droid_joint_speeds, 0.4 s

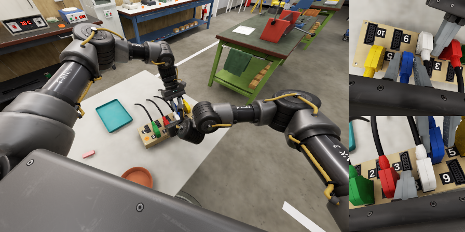R joints 81 -1 -103 109 -49 -53 -44, 460 142 57, 52 53 -67, 71 -70 -1, 0. L joints 98 21 -115 77 -60 43 -161, 535 130 82, -35 -39 -85, -74 67 0, 27. Torso joints 684. Base. Head 17 52. Camera 118 21 574, 59 19 -78, 30 -95 0

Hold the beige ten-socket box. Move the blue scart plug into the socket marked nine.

[0.00, 0.00, 0.00, 0.00, 0.00, 0.00, 0.00, 1.00, -0.01, 0.01, 0.00, 0.01, 0.02, -0.01, -0.01, 1.00, -0.001, 0.000, 0.000, 0.000, 0.00, 0.00]
